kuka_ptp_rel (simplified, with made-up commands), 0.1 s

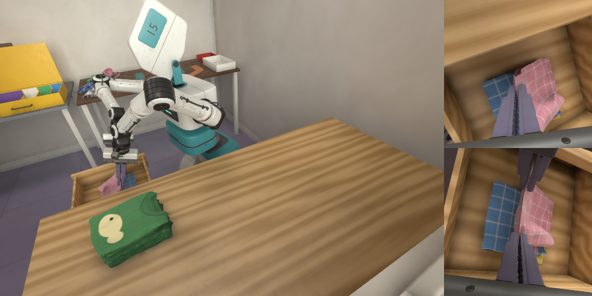R joints 105 36 -107 125 -108 59 16, 434 -40 786, 36 30 -88, 93 -22 30, 3. L joints 131 14 -135 113 -78 43 150, 464 64 783, 30 -8 -95, 86 -40 30, 4. Torso joints 193. Base. Camera 535 916 1450, -49 -64 -59, -76 64 -6

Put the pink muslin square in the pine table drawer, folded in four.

R: PTP_REL {A1 -0.69, A2 0.28, A3 -0.35, A4 0.43, A5 -0.90, A6 -0.47, A7 0.54}
R: GRIP(0.0)
L: PTP_REL {A1 -1.14, A2 0.32, A3 0.50, A4 0.16, A5 -1.07, A6 0.62, A7 0.70}
L: GRIP(6.6)
